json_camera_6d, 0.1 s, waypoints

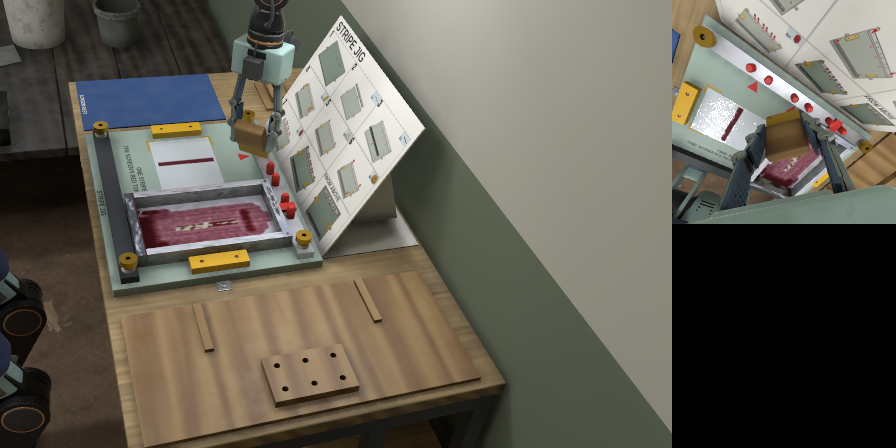R -155 -167 1478, -16 83 53, 93 32 -21, 59. Base. Camera 943, 12 -77 -63
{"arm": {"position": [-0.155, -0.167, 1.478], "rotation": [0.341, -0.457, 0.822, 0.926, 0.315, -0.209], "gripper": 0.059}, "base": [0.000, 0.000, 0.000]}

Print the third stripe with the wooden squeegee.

{"arm": {"position": [-0.155, -0.206, 1.524], "rotation": [-0.051, -0.479, 0.876, 0.992, 0.079, 0.100], "gripper": 0.050}, "base": [0.000, 0.000, -0.001]}
